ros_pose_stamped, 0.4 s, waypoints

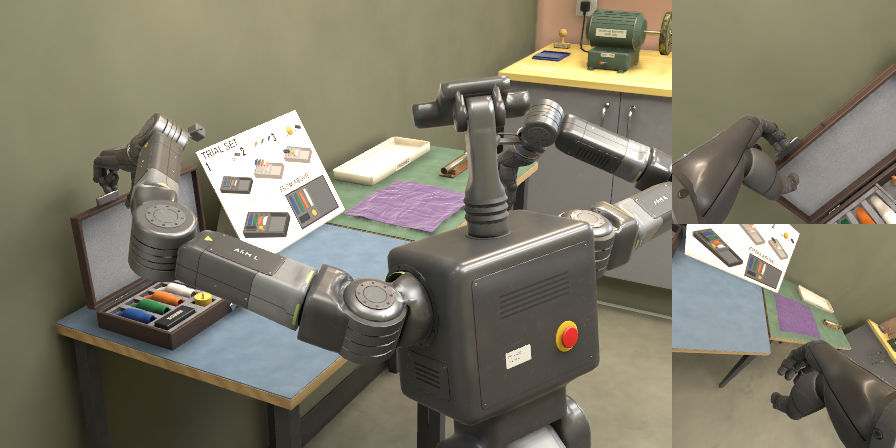R 400 -376 173, -1 0 -100, 98 -18 -1, 27, tips 15 26 124, 21 68 125, 4 68 125, -13 67 122, -28 70 110. L 735 312 254, 35 9 -93, -90 -24 -36, 41, tips 15 -19 124, 23 -75 125, 6 -75 125, -10 -40 66, -21 -39 60. Base. Camera -893 921 862, 77 -52 -37, -57 -82 -2
right_pose: {position: {x: 0.4001, y: -0.3763, z: 0.1725}, orientation: {x: -0.767, y: -0.642, z: 0.002, w: 0.001}}
right_gripper: {position: 0.0266}
right_thumb: {thumb_x: 0.0149, thumb_y: 0.0261, thumb_z: 0.1243}
right_index: {index_x: 0.0209, index_y: 0.0677, index_z: 0.1252}
right_middle: {middle_x: 0.0044, middle_y: 0.0677, middle_z: 0.1254}
right_ring: {ring_x: -0.0128, ring_y: 0.0675, ring_z: 0.1219}
right_little: {little_x: -0.0279, little_y: 0.0700, little_z: 0.1095}
left_pose: {position: {x: 0.7354, y: 0.3120, z: 0.2536}, orientation: {x: -0.778, y: 0.602, z: -0.113, w: 0.143}}
left_gripper: {position: 0.0411}
left_thumb: {thumb_x: 0.0149, thumb_y: -0.0189, thumb_z: 0.1241}
left_index: {index_x: 0.0233, index_y: -0.0750, index_z: 0.1252}
left_middle: {middle_x: 0.0062, middle_y: -0.0751, middle_z: 0.1251}
left_ring: {ring_x: -0.0100, ring_y: -0.0402, ring_z: 0.0662}
left_little: {little_x: -0.0212, little_y: -0.0390, little_z: 0.0597}
base: {forward: 0.0000, left: 0.0000, turn_left: 0.000}

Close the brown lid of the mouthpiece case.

right_pose: {position: {x: 0.3999, y: -0.3767, z: 0.1723}, orientation: {x: -0.767, y: -0.641, z: 0.002, w: 0.002}}
right_gripper: {position: 0.0260}
right_thumb: {thumb_x: 0.0148, thumb_y: 0.0267, thumb_z: 0.1241}
right_index: {index_x: 0.0210, index_y: 0.0683, index_z: 0.1252}
right_middle: {middle_x: 0.0044, middle_y: 0.0675, middle_z: 0.1253}
right_ring: {ring_x: -0.0128, ring_y: 0.0675, ring_z: 0.1218}
right_little: {little_x: -0.0278, little_y: 0.0701, little_z: 0.1095}
left_pose: {position: {x: 0.7693, y: 0.3173, z: 0.2628}, orientation: {x: -0.760, y: 0.616, z: -0.129, w: 0.161}}
left_gripper: {position: 0.0416}
left_thumb: {thumb_x: 0.0150, thumb_y: -0.0186, thumb_z: 0.1241}
left_index: {index_x: 0.0236, index_y: -0.0744, index_z: 0.1255}
left_middle: {middle_x: 0.0061, middle_y: -0.0753, middle_z: 0.1252}
left_ring: {ring_x: -0.0107, ring_y: -0.0402, ring_z: 0.0662}
left_little: {little_x: -0.0211, little_y: -0.0395, little_z: 0.0594}
base: {forward: 0.0000, left: 0.0001, turn_left: 0.000}
